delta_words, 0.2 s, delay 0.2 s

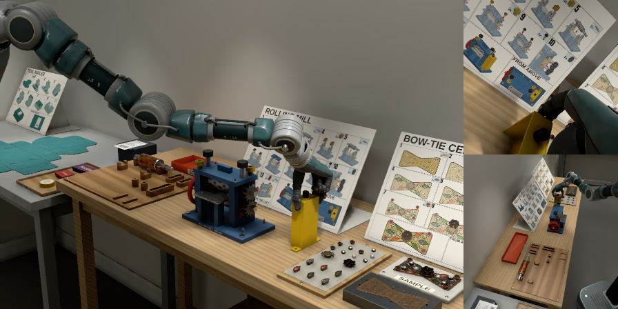R 194 535 1342, 0 100 0, 73 0 68, 57, tips 15 8 124, 24 79 125, 7 80 125, -10 40 59, -21 40 54. Base. Camera 648, 0 29 96, 100 0 0

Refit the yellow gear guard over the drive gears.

R left 16 up 30 away 7 close 15t501525497i499487498m500488498r499501498l500501498
